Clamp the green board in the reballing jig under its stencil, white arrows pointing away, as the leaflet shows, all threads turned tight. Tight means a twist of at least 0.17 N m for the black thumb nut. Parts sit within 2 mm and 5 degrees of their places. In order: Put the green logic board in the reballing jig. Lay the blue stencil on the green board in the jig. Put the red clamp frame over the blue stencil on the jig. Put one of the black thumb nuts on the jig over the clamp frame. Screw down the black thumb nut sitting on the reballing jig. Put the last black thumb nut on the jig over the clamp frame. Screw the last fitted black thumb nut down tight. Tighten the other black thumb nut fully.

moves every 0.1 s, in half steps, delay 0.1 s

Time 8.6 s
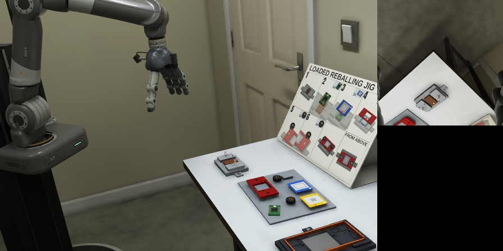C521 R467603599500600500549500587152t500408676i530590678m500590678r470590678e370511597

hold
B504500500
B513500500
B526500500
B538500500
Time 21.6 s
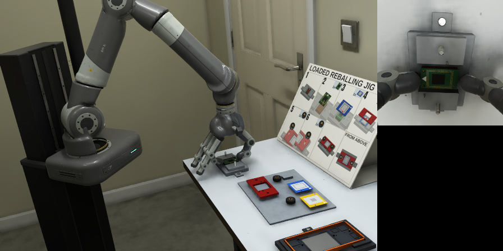C521 R515655565499600500404499472047t500464657i530617664m500534660r470617664e445520585

R500496500
R500490500i500501499r500501499
R501482497i500502498r500502498
R504472496
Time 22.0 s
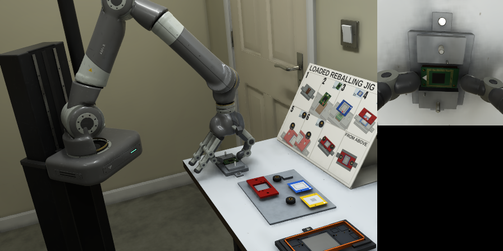C521 R515654565499600500404499471048t500464657i530622660m500535660r470622660e444519585

R513470487i500503497r500503497
R524474472499500503500
R542484454499502503500i500504497r500504497
R559494439500502504500i500504496r500504496
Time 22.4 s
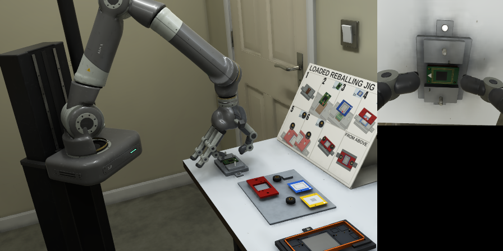C521 R517648563499600500404499471048t500464657i530622660m500535660r470622660e444519584

R568500425498502505500i500503497r500503497
R576504416498502505500i500501499r500501499
R580504415498502505500
R579506413497502504500
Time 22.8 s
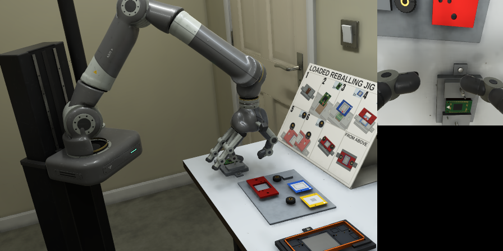C521 R532647546494600499404494473048t500464657i530625656m500535660r470625656e459527580

R578506415497502504500
R576504416499502503500
R571504424499502503500
R560504436498502501500
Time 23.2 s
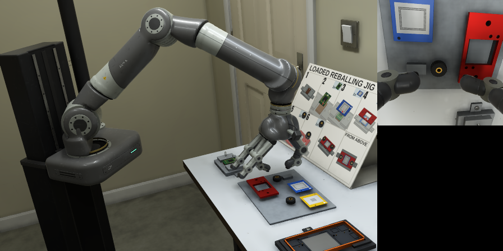C521 R550648527490599498404489475048t500464657i530625657m500535660r470625657e475543571

R542504454
R526502471499500498500
R515500486500500500500
R506498495
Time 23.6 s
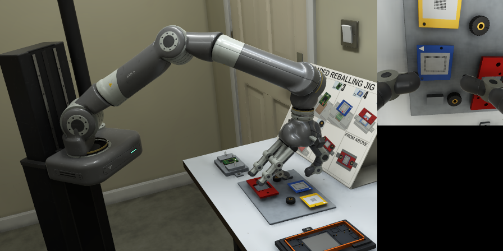C521 R559649516488599497404488476048t500464657i530625657m500535660r470625657e483555563

hold
hold
hold
R500512500
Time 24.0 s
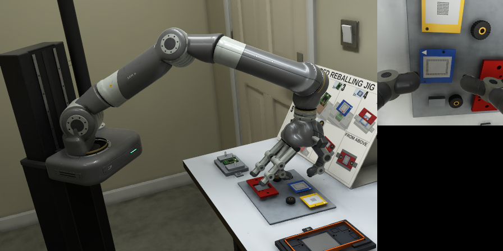C521 R560649515488599497404488475048t500464657i530625657m500535660r470625657e484556562

R500522500
R500528500500502500500
R500526500
R498522501
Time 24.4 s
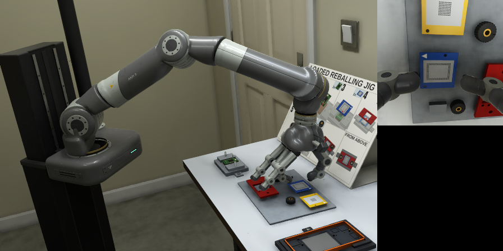C521 R560653515488599497404488476048t500464657i530625657m500535660r470625657e485557562

R500518500
R500510500
hold
hold
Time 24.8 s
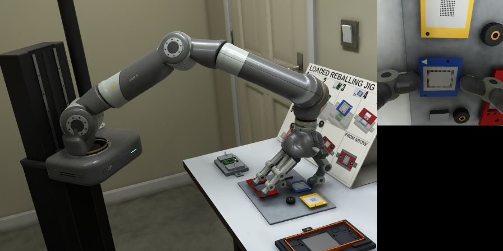C521 R560657515488599497404488476048t500464657i530625657m500535660r470625657e485559562

R500500500
hold
Rt500504500m500495500
hold
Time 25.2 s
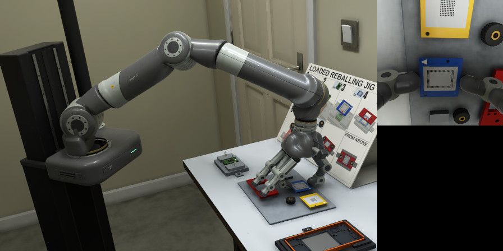C521 R560657515488599497404488476048t500464657i530625657m500535660r470625657e485558562

hold
Rm500499499
Rt500504499i500497503m500495498r500497503
Ri500493506r500493506
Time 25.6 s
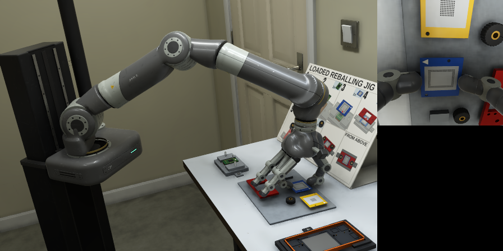C521 R560657515488599497404488476043t500466658i530625657m500532660r470625657e485558562

Rt500504499i500493506r500493506
hold
Ri500494504r500494504
Ri500495504r500495504
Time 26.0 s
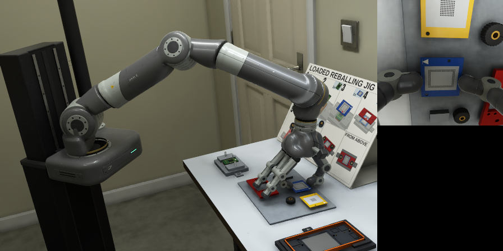C521 R560657515488599497404488476042t500467657i530619662m500532660r470619662e485558562

Ri500494504r500494504
R500500500i500495504r500495504
R500496500i500497502r500497502
R500488500i500497502r500497502
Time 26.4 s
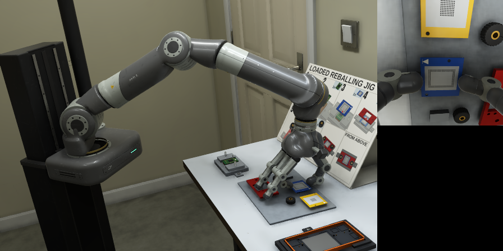C521 R560657515488599497404488476042t500467657i530613666m500532660r470613666e485558562

R497476504i500499500m500495498r500499500
R491462509i500499500r500499500
R476458523499500498500
R459466543501498497500
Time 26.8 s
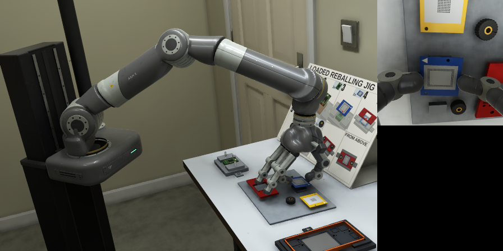C521 R559652516488599497404488476040t500468657i530609668m500531660r470609668e484555563

R442480563500498496500
R426492580500498496500
R415496593503498496500
R411498594503498496500
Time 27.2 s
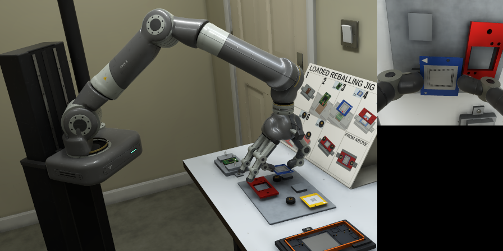C521 R547647530492600497404492475040t500468657i530609668m500531660r470609668e472539573

R409500595501498497500
R410500597501498497500
R417498589503498496500
R429500576503498496500
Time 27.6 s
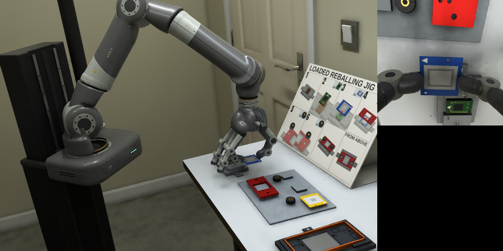C521 R528647551496600498404496473040t500468657i530609668m500531660r470609668e453524583

R448500556
R467500537500498500500
R483500520
R494500505501500502500
